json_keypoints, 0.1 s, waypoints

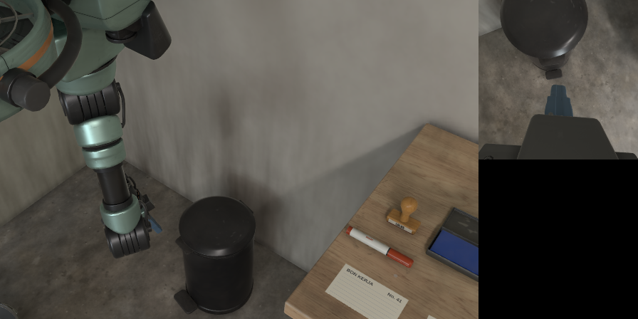R -18 185 503, 20 31 -93, 84 -54 0, 0. Camera 696 -488 1720, -39 60 -70, 84 55 1
{"arm": {"points": [-42.5, 147.9, 613.9, -26.6, 190.8, 502.5, -9.7, 180.0, 502.6]}}

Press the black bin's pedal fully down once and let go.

{"arm": {"points": [-42.4, 147.9, 573.9, -26.6, 190.8, 462.5, -9.7, 180.0, 462.6]}}
